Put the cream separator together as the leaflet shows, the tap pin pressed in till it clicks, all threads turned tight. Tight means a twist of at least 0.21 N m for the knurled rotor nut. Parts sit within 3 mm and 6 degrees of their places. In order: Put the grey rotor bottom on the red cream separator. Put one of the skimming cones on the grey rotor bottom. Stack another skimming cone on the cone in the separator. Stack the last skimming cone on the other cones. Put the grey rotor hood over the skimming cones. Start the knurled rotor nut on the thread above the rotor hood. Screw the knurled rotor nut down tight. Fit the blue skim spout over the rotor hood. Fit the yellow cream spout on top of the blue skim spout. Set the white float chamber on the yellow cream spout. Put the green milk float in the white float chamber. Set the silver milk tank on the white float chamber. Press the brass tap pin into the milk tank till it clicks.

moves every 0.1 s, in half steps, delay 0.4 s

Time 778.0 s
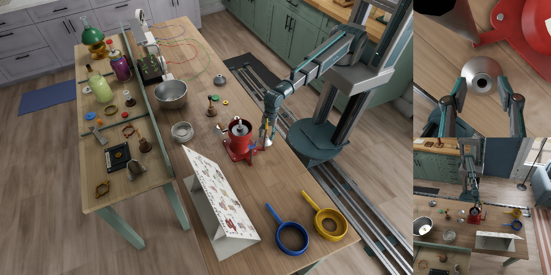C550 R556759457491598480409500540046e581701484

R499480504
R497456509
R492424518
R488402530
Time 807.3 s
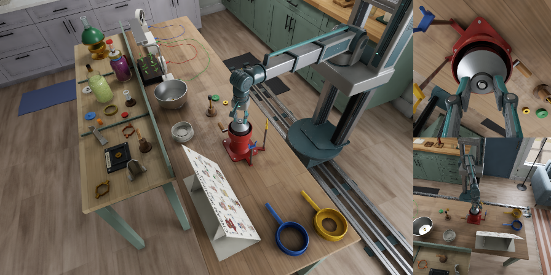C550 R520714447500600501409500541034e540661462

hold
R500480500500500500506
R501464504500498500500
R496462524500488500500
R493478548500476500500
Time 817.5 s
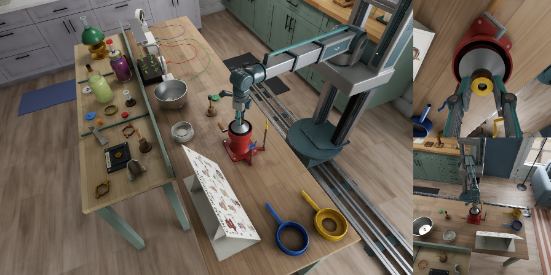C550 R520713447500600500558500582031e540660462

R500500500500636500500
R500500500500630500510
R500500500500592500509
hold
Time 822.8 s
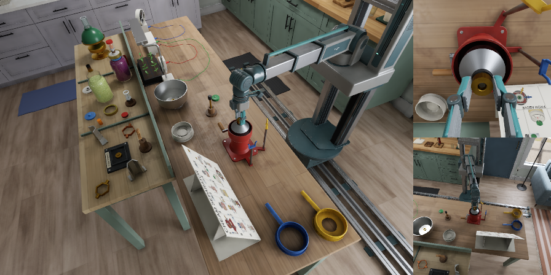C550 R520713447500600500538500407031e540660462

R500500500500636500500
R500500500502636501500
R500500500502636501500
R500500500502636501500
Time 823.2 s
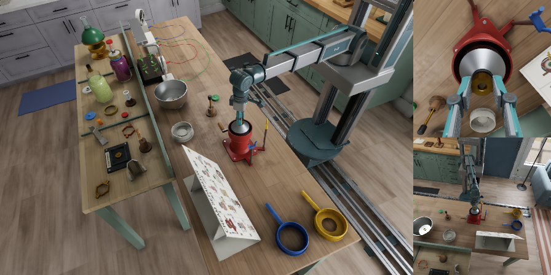C550 R520713447500600500457500410031e540660462

R500500500500636500500
R500500500500638500500
R500500500500638500500
R500500500500636500500
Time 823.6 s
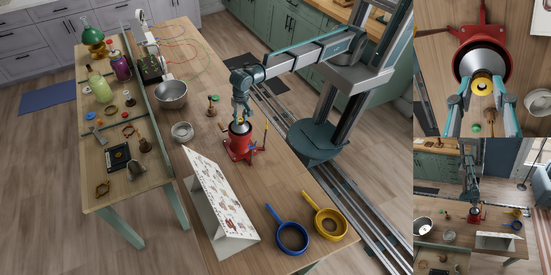C550 R520713447500600500405500470031e540660462

R500500500500636500500
R500500500502636501500
R500500500502636501500
R500500500502636501500
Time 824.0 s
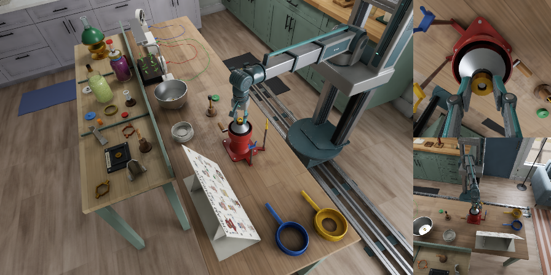C550 R520713447501600500414500550031e540660462

R500500500502636501500
R500500500502638501500
R500500500500638500500
R500500500500636500500
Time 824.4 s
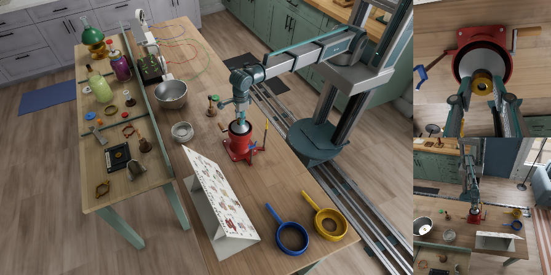C550 R520713447500600500478500598031e540660462

R500500500500636500500
R500500500500636500500
R500500500500636500500
R500500500500636500500
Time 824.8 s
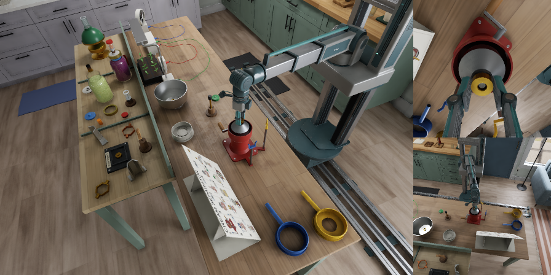C550 R520713447500600500558500582031e540660462

R500500500500636500500
R500500500500630500510
R500500500500592500509
hold
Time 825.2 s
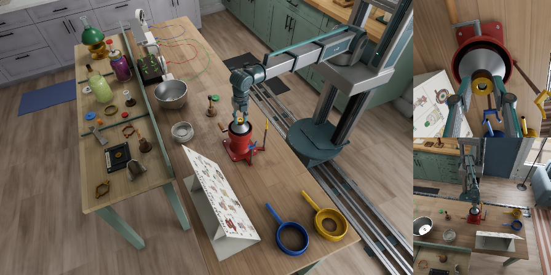C550 R520713447500600500599500513031e540660462

hold
R500500500500494500500
R500500500500454500500
R500500500500410500500
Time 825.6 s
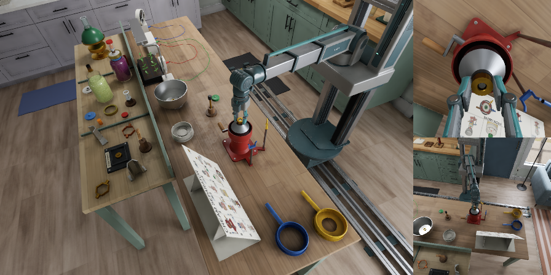C550 R520713447500600500581500442033e540661462

R500500500500378500500
R500500500500368500500
R500500500500364500500
R500500500500364500500
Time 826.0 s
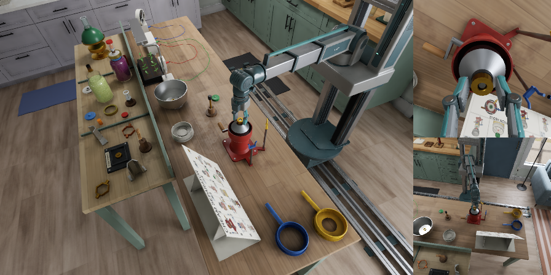C550 R520713447500600500582500443040e540660462

R500500500500364500500
R500500500500364500500
R500500500501364498500
R500500500501364498500
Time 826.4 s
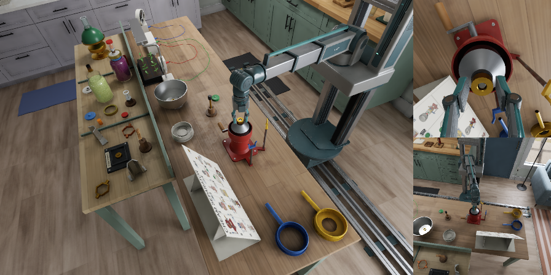C550 R520713447500600500600500505040e540661462

R500500500500364500500
R500500500500364500500
R500500500500364500500
R500500500500364500500
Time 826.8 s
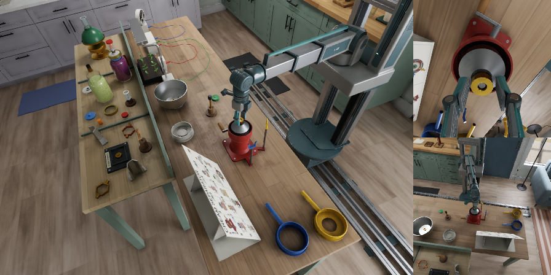C550 R520713447500600500555500583040e540661462

R500500500500362500500
R500500500500362500500
R500500500500364500500
R500500500500364500500
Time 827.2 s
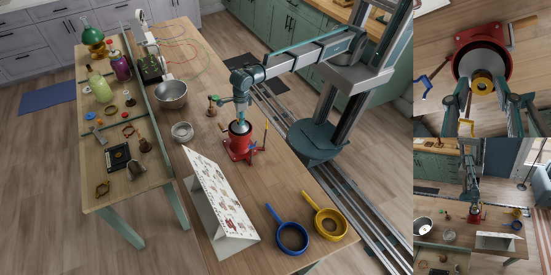C550 R520713447500600500476500597040e540660462

R500500500500364500500
R500500500500364500500
R500500500500364500500
R500500500500364500500
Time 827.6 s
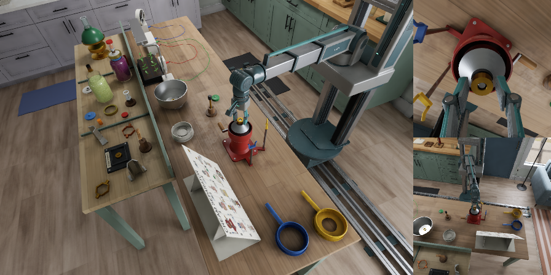C550 R520713447500600500412500548040e540661462

R500500500500364500500
R500500500500364500500
R500500500500364500500
R500500500500364500500
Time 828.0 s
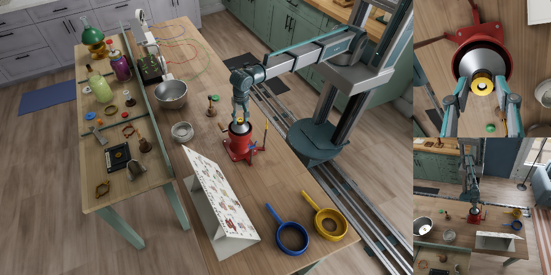C550 R520713447500600500405500468040e540661462

R500500500500364500500
R500500500500370500500
R500500500500408500500
hold
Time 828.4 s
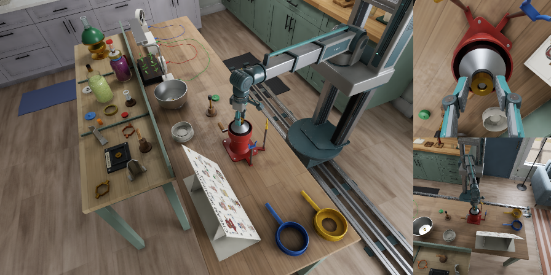C550 R520713447500600500451500413040e540661462

hold
R500500500500498500460
hold
hold
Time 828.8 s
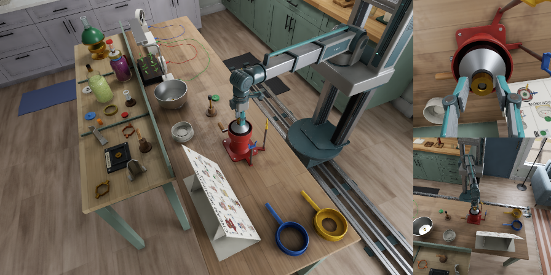C550 R520713447500600500534500406040e540661462

hold
hold
hold
hold
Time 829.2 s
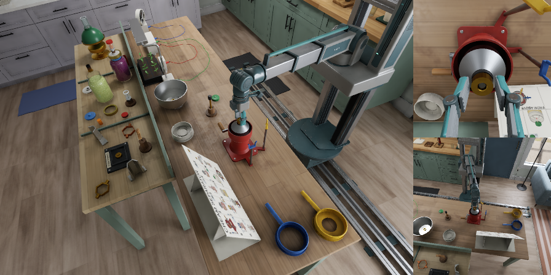C550 R520713447500600500539500408035e540661462

hold
R500500500500546500500
R500500500500592500500
R500500500500626500500
R500500500500634500500
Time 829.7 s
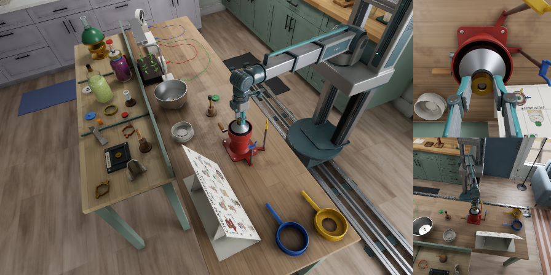C550 R520713447500600500539500408031e540661462

R500500500500636500500
R500500500500636500500
R500500500500636500500
R500500500500636500500
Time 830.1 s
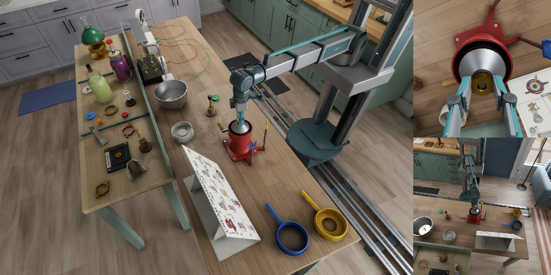C550 R520713447500600500508500400031e540661462

R500500500500638500500
R500500500500638500500
R500500500500636500500
R500500500500636500500
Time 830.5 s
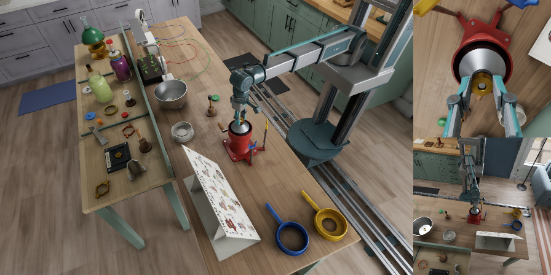C550 R520713447500600500425500434031e540661462

R500500500500636500500
R500500500500636500500
R500500500500636500500
R500500500500638500500
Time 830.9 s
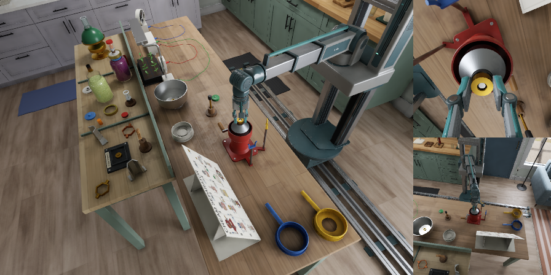C550 R520713447500600500401500511031e540661462

R500500500500638500500
R500500500500636500500
R500500500500636500500
R500500500500636500500
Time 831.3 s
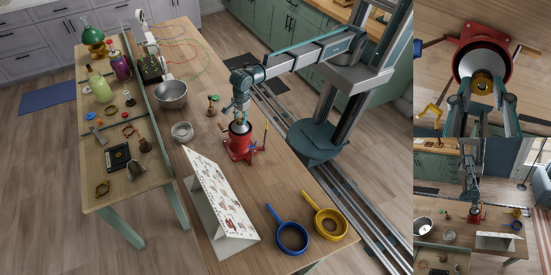C550 R520713447500600500441500580031e540661462

R500500500500636500500
R500500500500636500500
R500500500500638500500
R500500500500638500500
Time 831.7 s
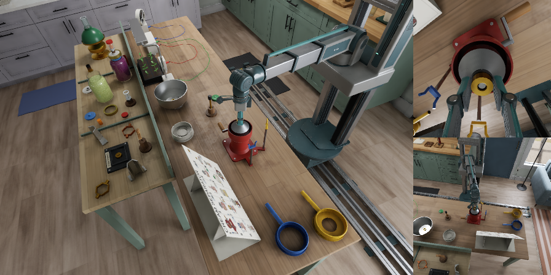C550 R520713447500600500509500600031e540661462

R500500500500636500500
R500500500500636500500
R500500500500636500500
R500500500500630500510
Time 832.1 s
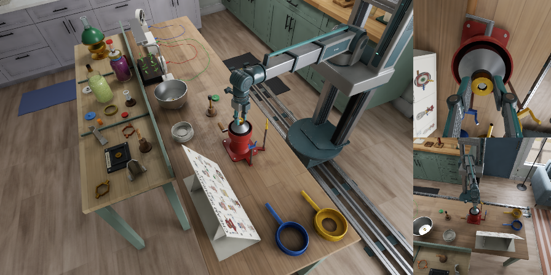C550 R520713447500600500580500561031e540661462

R500500500500592500508
hold
hold
R500500500500496500500
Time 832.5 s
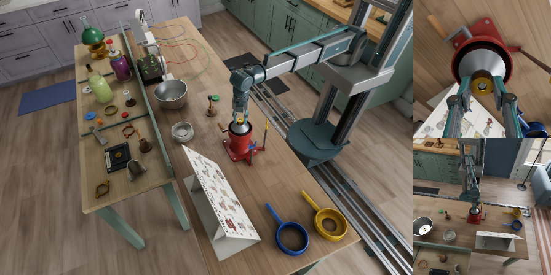C550 R520714447500600500598500482031e540661462

R500500500500456500500
R500500500500416500500
R500500500500386500500
R500500500500376500500
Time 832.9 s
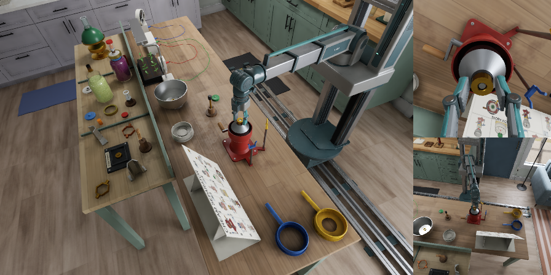C550 R520714447500600500577500437039e540661462

R500500500500372500500
R500500500500372500500
R500500500500372500500
R500500500500372500500
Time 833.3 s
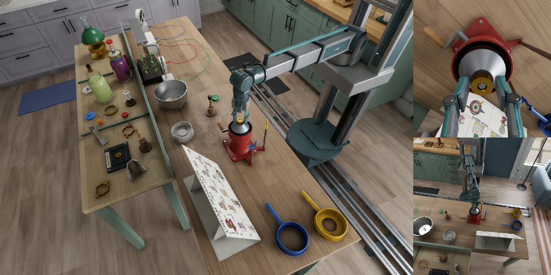C550 R520714447500600500596500472039e540661462

R500500500500372500500
R500500500502372501500
R500500500502372501500
R500500500500372500500
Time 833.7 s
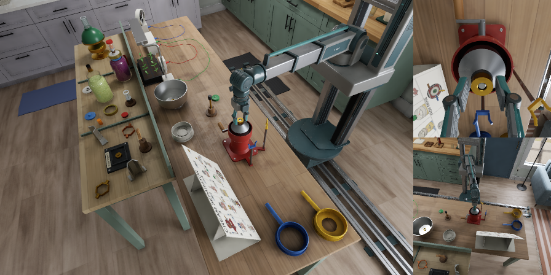C550 R520714447500600500588500547039e540661462

R500500500500372500500
R500500500500372500500
R500500500500372500500
R500500500500372500500
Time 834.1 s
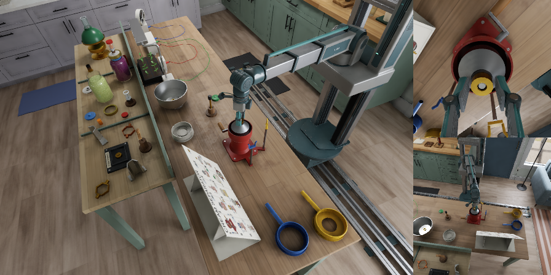C550 R520714447499600500530500595039e540661462

R500500500500372500500
R500500500500380500500
R500500500502416501500
R500500500502456501500
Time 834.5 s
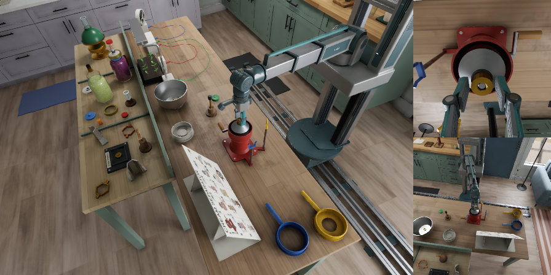C550 R520714447500600500463500593039e540661462

hold
R500500500500498500460
hold
hold
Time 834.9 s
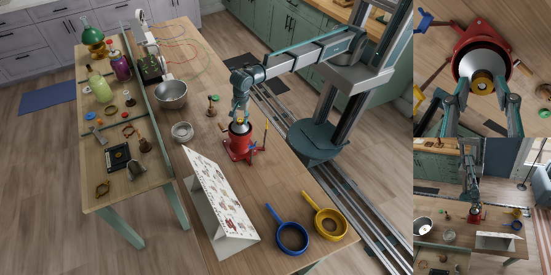C550 R520714447500600500410500543039e540661462

hold
hold
hold
hold
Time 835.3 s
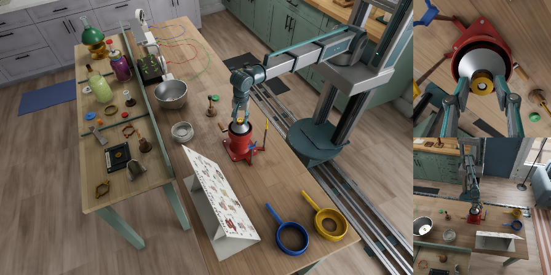C550 R520714447500600500405500532039e540661462

hold
R500500500500540500500
R500500500500580500500
R500500500500610500500
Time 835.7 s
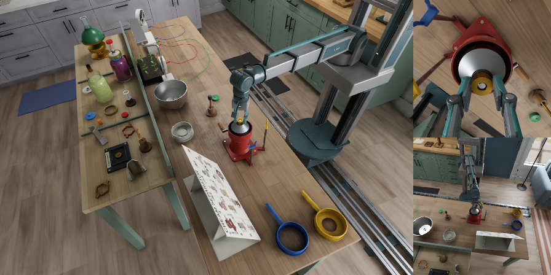C550 R520714447500600500405500532031e540661462

R500500500500618500500
R500500500500620500500
R500500500500622500500
R500500500500622500500
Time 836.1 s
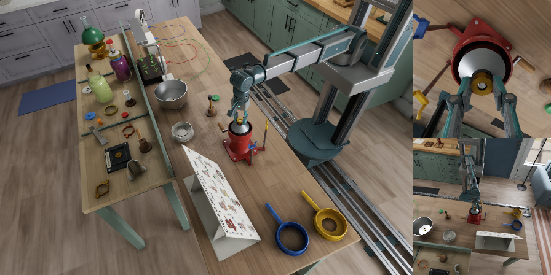C550 R520714447500600500418500558031e540661462

R500500500500622500500
R500500500500620500500
R500500500499620502500
R500500500499620502500
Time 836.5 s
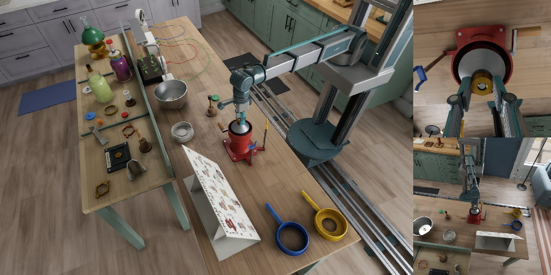C550 R520714447500600500478500598031e540661462

R500500500499618502500
R500500500500598500500
R500500500500578500500
R500500500500562500500
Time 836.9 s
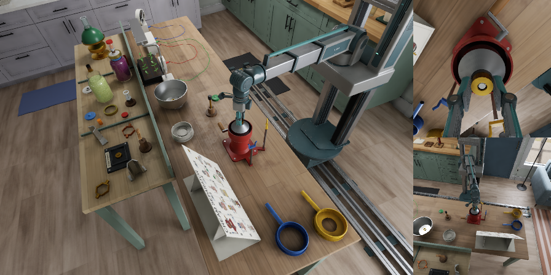C550 R520714447500600500549500587031e540661462

R500500500500556500500
R500500500500554500500
R500500500499552502500
R500500500499538502500
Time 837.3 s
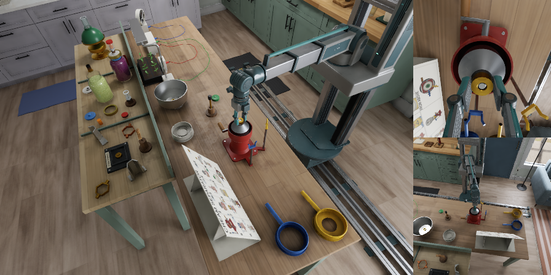C550 R520714447500600501589500547031e540661462

R500500500500522500500
hold
hold
hold
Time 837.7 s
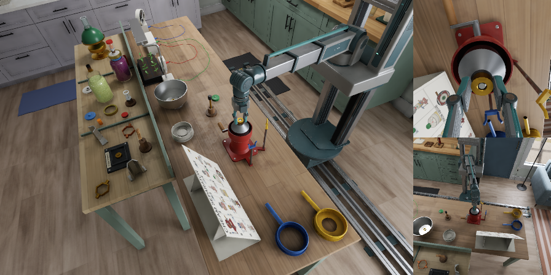C550 R520714447500600500599500517032e540661462

R500500500500502500510
hold
hold
hold
hold
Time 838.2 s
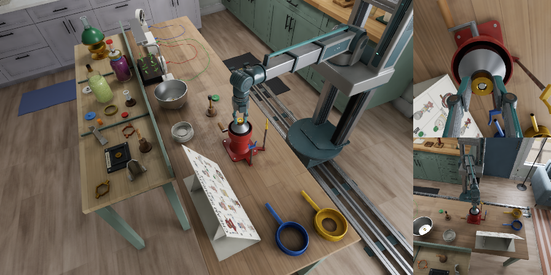C550 R520714447500600501599500512031e540661462

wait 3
R501476498500496500478
R503454492500492500500
R513448466498480499500
R526462439500468500500
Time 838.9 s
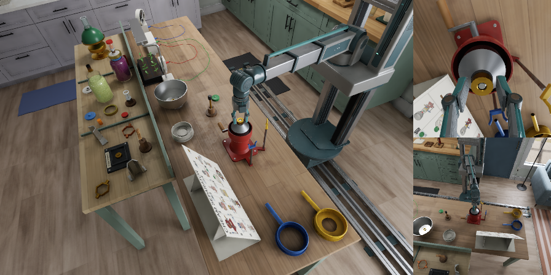C550 R520714447500600501599500511042e540661462

R540488406500458500500
R545508389500456500500
R551526378500456500500
R551536378500456500500
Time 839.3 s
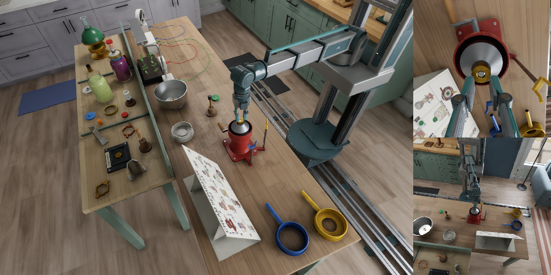C550 R521707444500600500598500518019e541656460

R551542378500458500500
R550546380498460499500
R550548380498462499500
R550550380499462497500
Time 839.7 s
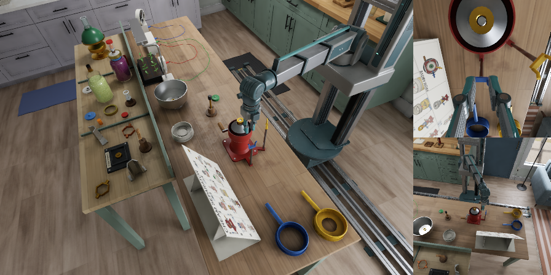C550 R529708425500600500590500544020e547655444

R550550380501464498500
R548550379500464500500
R550552380500464500500
R550552382498462499500
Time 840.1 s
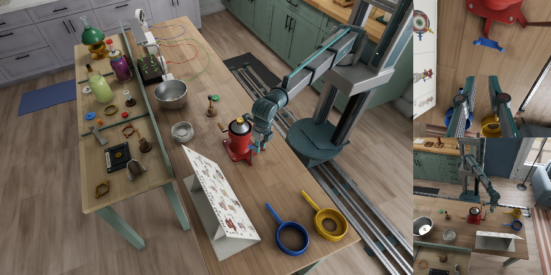C550 R538717403500600500576500564020e554662425

R550554382498462499500
R550554382498464499500
R550554382500464500500
R549556383500462500500
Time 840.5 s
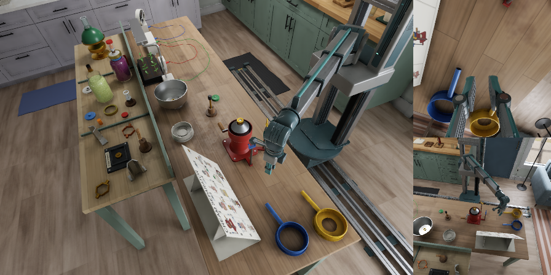C550 R547726382500600501560499580020e561670405

R546558387500462500500
R544558392498464499500
R538554411498470499500
R528544435498476499500
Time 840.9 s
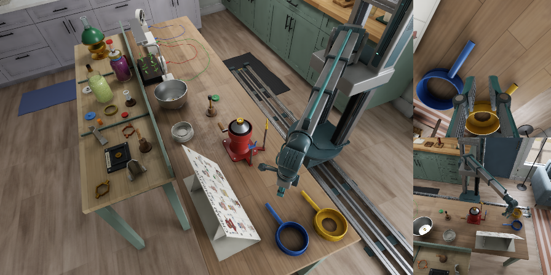C550 R556735361500600501540499591020e568678385

R516528463
R508514484500492500500
R501504496500498500500
hold
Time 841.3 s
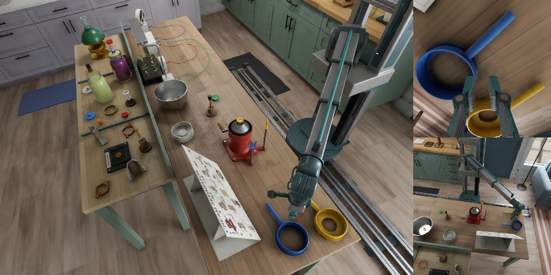C550 R563745343500600500520500598020e574688367

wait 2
R497514501
R497528501
R500544500
R500548500
